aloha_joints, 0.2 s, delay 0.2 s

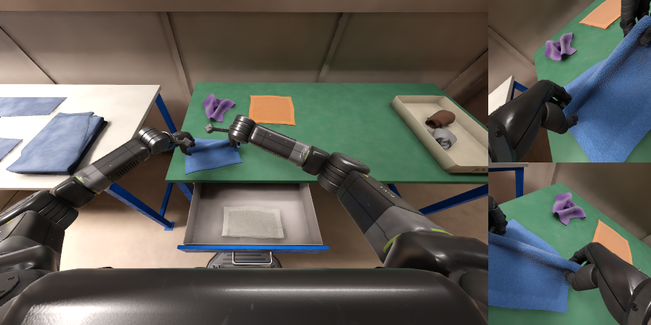R joints 58 10 -71 81 25 -73 69, 543 51 871, 0 14 -99, 100 2 0, 0, tips 16 45 122, 19 61 125, 4 60 125, -12 54 122, -28 56 109. L joints 42 48 -54 93 42 -51 36, 539 244 837, 4 -11 -99, -99 15 -5, 19, tips 15 -32 123, 21 -65 125, 4 -66 125, -12 -64 121, -28 -66 109. Torso joints 334. Base. Head 0 54. Camera 72 2 1414, 57 0 -82, 0 -100 0
[0.730, 0.837, -0.944, 1.630, 0.738, -0.882, 0.623, 0.19, 0.015, -0.032, 0.123, 0.021, -0.065, 0.125, 0.004, -0.066, 0.125, -0.012, -0.064, 0.121, -0.028, -0.066, 0.109, 1.011, 0.167, -1.237, 1.420, 0.438, -1.280, 1.205, 0.00, 0.016, 0.045, 0.122, 0.019, 0.061, 0.125, 0.004, 0.060, 0.125, -0.012, 0.054, 0.122, -0.028, 0.056, 0.109, 0.334, 0.000, 0.000, 0.000, 0.000, 0.948]

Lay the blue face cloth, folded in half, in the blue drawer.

[0.717, 0.845, -0.945, 1.639, 0.732, -0.877, 0.630, 0.00, 0.017, -0.051, 0.117, 0.021, -0.054, 0.122, 0.004, -0.060, 0.123, -0.012, -0.061, 0.121, -0.028, -0.063, 0.109, 1.011, 0.167, -1.237, 1.419, 0.438, -1.280, 1.205, 0.00, 0.019, 0.070, 0.108, 0.020, 0.041, 0.117, 0.005, 0.051, 0.121, -0.012, 0.054, 0.122, -0.028, 0.056, 0.109, 0.333, 0.000, 0.000, 0.000, 0.000, 0.948]
